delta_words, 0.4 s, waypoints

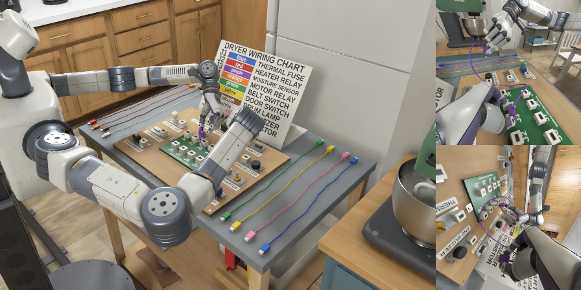R 92 638 991, 55 64 54, -70 0 71, 5, tips 16 30 125, 16 57 126, 6 44 66, -10 42 58, -22 41 52. L -59 716 1112, -43 80 -42, -70 0 71, 4, tips 15 -33 124, 16 -58 125, 7 -45 62, -10 -42 56, -22 -42 51. Base. Camera 789, -1 57 82, 100 2 0

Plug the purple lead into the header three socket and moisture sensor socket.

R right 0 tipaway 0 close 5t500507499i501493498m500500500r500501500l501501500 L right 2 down 3 near 2 ccw 1 close 4t501486496i502513496m500500500r500501501l500500500 B500500500
